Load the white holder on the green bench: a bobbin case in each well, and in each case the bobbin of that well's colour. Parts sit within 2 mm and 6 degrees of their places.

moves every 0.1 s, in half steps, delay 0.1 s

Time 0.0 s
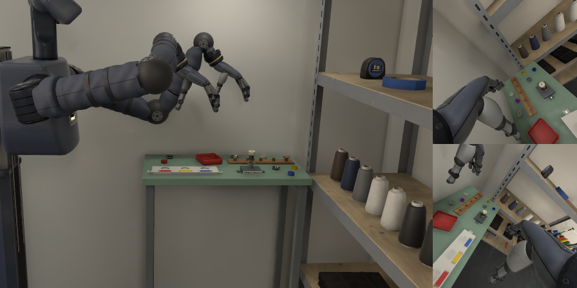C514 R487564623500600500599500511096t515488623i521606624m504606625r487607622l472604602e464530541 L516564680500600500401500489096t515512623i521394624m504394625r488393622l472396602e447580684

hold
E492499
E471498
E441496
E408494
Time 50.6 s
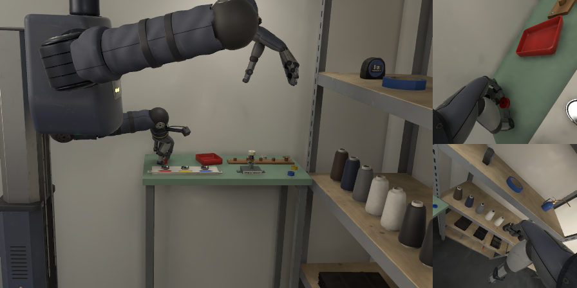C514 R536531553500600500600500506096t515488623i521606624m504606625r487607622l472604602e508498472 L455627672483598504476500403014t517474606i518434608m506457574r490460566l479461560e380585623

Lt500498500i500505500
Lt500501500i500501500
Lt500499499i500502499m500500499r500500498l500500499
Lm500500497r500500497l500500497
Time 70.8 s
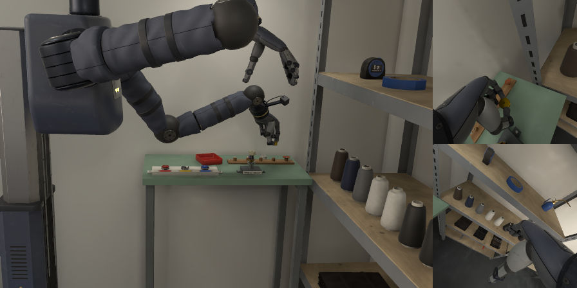C514 R536531553500600500600500506096t515488623i521606624m504606625r487607622l472604602e508498472 L551603662516598493457500410011t518472607i517436609m507456568r490459561l478460555e458587631

L395502480500502500500
L395502480e406530504
L395502480498502501500
L395500480
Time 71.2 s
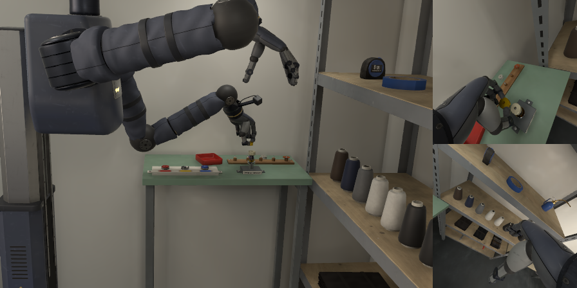C514 R536531553500600500600500506096t515488623i521606624m504606625r487607622l472604602e508498472 L528603658516598493456501410011t518472607i517436609m507456568r490459561l478460555e438594632

L397502478498502501500
L397502478500504503500
L396502481
L398504485
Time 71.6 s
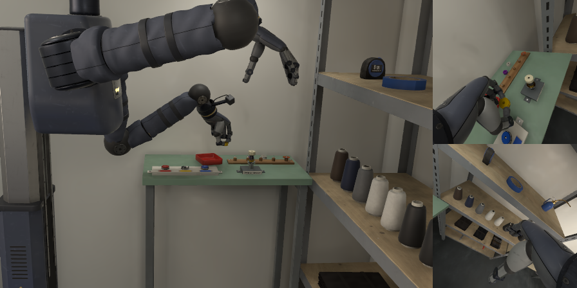C514 R536531553500600500600500506096t515488623i521606624m504606625r487607622l472604602e508498472 L506603654515598492454500411011t518472607i517436609m507456568r490459561l478460555e417596628

L400512491e391490478
L408530497500502500500
L416546498
L433552489498502501500
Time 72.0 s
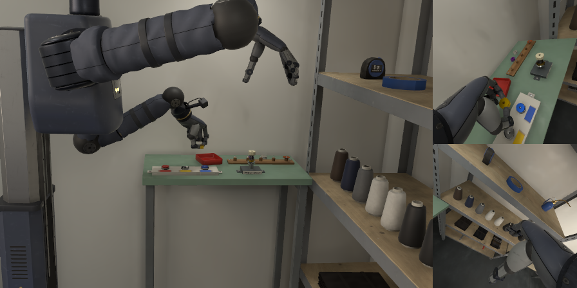C514 R536531554500600500600500506096t515488623i521606624m504606625r487607622l472604602e508498472 L486609652516598492453500412011t518472607i517436609m507456568r490459561l478460555e393593621

L449546478e424472470
L468534478e442474492
L482522482500502500500e463480500
L492510491e483490502
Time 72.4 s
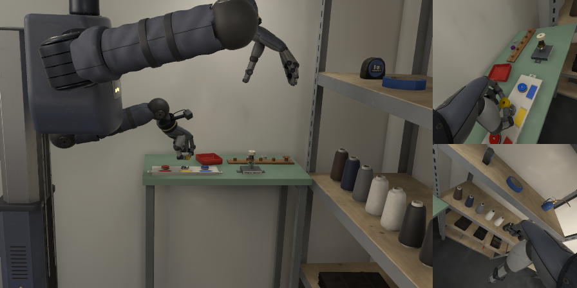C514 R536531553500600500600500506096t515488623i521606624m504606625r487607622l472604602e508498472 L478616648515599492452500412011t518472607i517436609m507456568r490459561l478460555e380588617

hold
L500500500
Lt499499499i501504498
L500502500
L500512500
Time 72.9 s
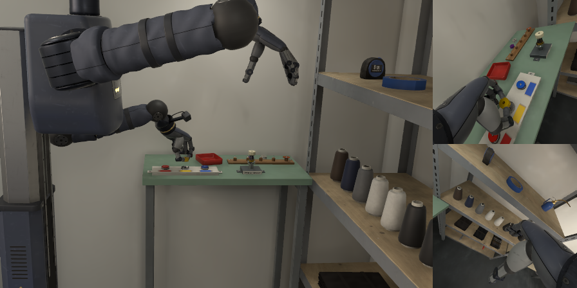C514 R536531553500600500600500506096t515488623i521606624m504606625r487607622l472604602e508498472 L477617648515599492452500412011t518472607i518436609m507456568r490459561l478460555e380587618

L500522500
L500524500
L500520500
L500516500
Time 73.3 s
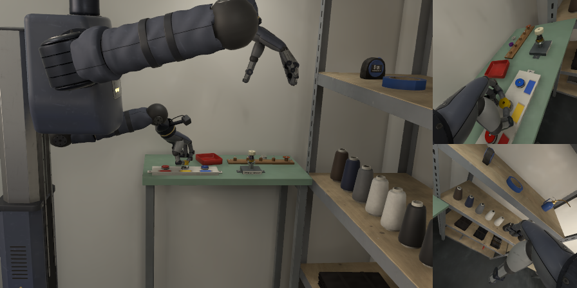C514 R536531553500600500600500506096t515488623i521606624m504606625r487607622l472604602e508498472 L477621648515599492452500412011t517472607i518436608m507456568r490459561l478460555e379587616

L500510500i501503498
Lt500500499i500501500
L500502500t500501500i500499500
Lt500502500i500498500
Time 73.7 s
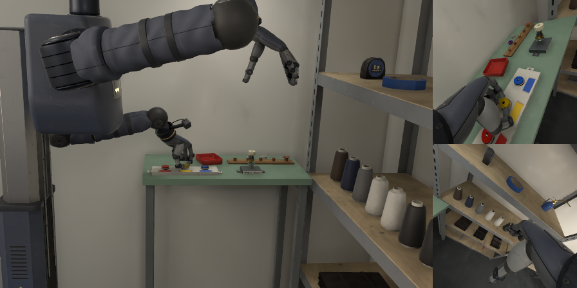C514 R536531553500600500600500506096t515488623i521606624m504606625r487607622l472604602e508498472 L477623648515599492452500412011t517472606i518436609m507456568r490459561l478460555e379587615

Lt500504501i500497500
Lt499505500i499495500
Lt499505500i499493500m500500503r500500502l500500502
Lt499502499i499495499m500500504r500501503l500501502
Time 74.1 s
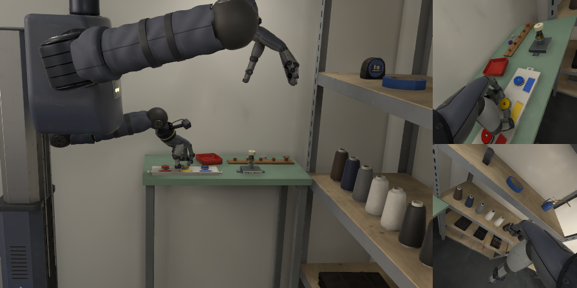C514 R536531553500600500600500506096t515488623i521606624m504606625r487607622l472604602e508498472 L477623648515599492452500412018t517477607i517432608m507456569r490459561l478460555e379587615

Lm500500504l501501503
Lm500500503r500500502l500500502
Lr500500502l501500502
Lr500500502
hold
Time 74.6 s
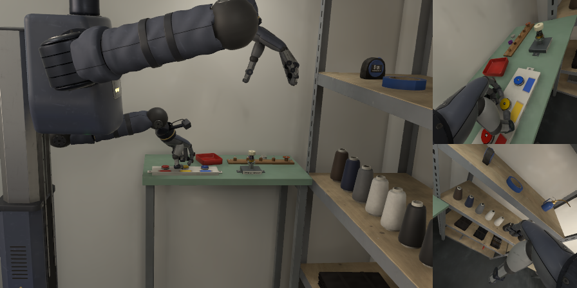C514 R536531553500600500600500506096t515488623i521606624m504606625r487607622l472604602e508498472 L478623648515599492452500412021t516478606i517428607m507456574r490460566l479461559e379587615

hold
L503490503
L507478508
L513466515
L519458526
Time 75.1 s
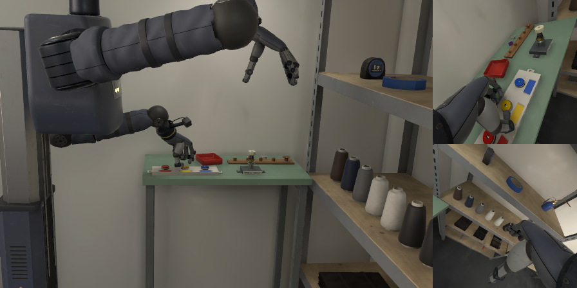C514 R536531553500600500600500506096t515488623i521606624m504606625r487607622l472604602e508498472 L478620649515599492452500412021t516478606i517428607m507456574r490460566l479461560e381588618

L523448539e536504554
L525442550e539500564
L519438555e538494562
L513440558
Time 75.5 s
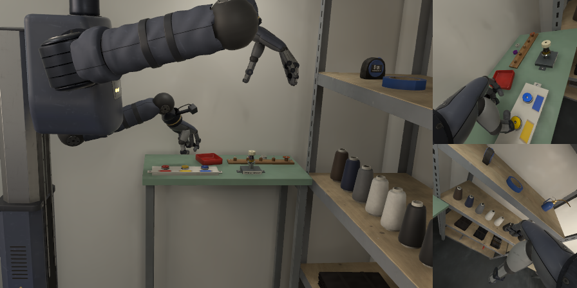C514 R536531553500600500600500506096t515488623i521606624m504606625r487607622l472604602e508498472 L483608658515599492452500412021t516478606i517428607m507456574r490460566l479461560e389588630

L513452552
L518466545
L516480534
L510486523
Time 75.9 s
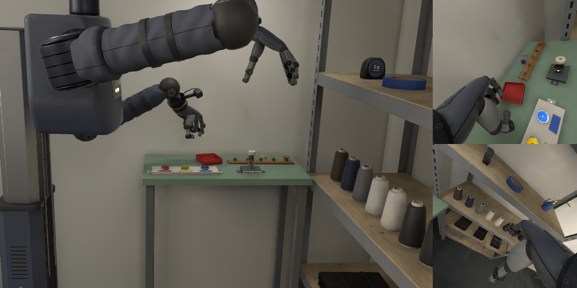C514 R536531553500600500600500506096t515488623i521606624m504606625r487607622l472604602e508498472 L487599669515598492452500412021t516478606i517428607m507456574r490460566l479461560e396586639

L505494512
hold
L499500498
hold
